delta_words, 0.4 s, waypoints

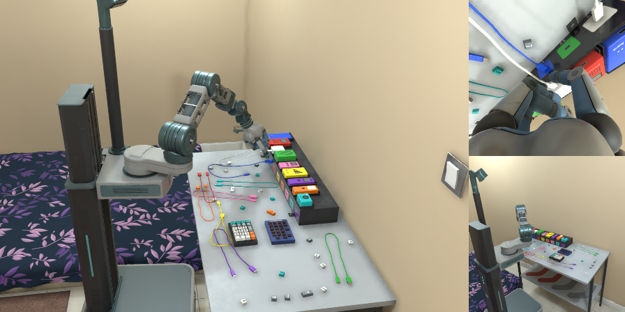R 162 1021 2030, 52 85 9, 84 -53 14, 0, tips 0 21 128, 20 0 157, 0 -19 96, -20 0 158. Base. Camera 1115, 1 46 89, 100 -2 0

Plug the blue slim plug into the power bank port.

R left 15 up 17 near 8 ccw 1t500506493i500500500m500495502r500500500 B500500500
